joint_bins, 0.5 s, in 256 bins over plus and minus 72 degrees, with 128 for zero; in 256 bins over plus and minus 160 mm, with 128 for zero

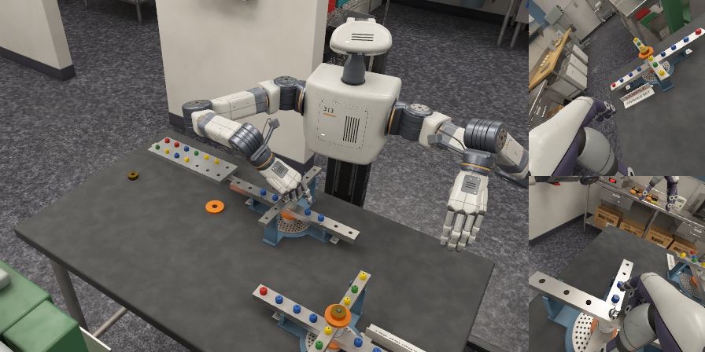R joints 92 34 -75 92 120 -76 -15, 484 -33 108, -30 6 -95, 18 98 0, 71, tips 15 -12 123, 15 105 123, 6 44 75, -10 40 66, -22 39 60. L joints 95 64 -57 95 77 -95 27, 557 383 212, 0 0 -100, -100 0 0, 96, tips 15 12 123, 21 -106 124, 4 -106 125, -13 -107 122, -28 -104 102. Torso joints 545. Base. Camera 1465 308 971, -73 -32 -61, -41 91 2

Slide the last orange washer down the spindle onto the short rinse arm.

135 134 128 125 132 124 131 118 128 142 126 128 113 124 128 128 128 128 128 128 129 128 128 128 128 128 128 128 128 128 255 128 128 128 128 128 128 128 128 128 128 128 128 128 128 128 127 128 128 128
